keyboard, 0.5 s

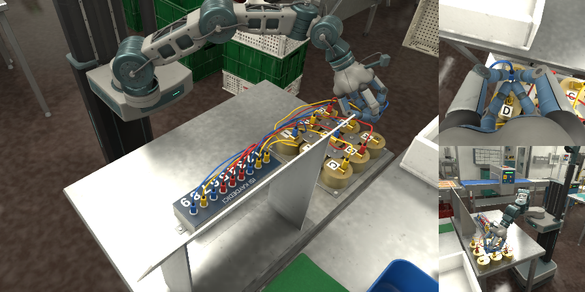R 416 596 718, 55 75 -37, -84 47 -29, 13, tips 0 -20 157, 18 0 156, 0 11 154, -12 0 154. Base. Camera 717, 0 71 71, 100 1 0

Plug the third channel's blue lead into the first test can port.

> d14 f29 s25 i1 j1 x13 thumb 0 1 0 ring 2 0 -1
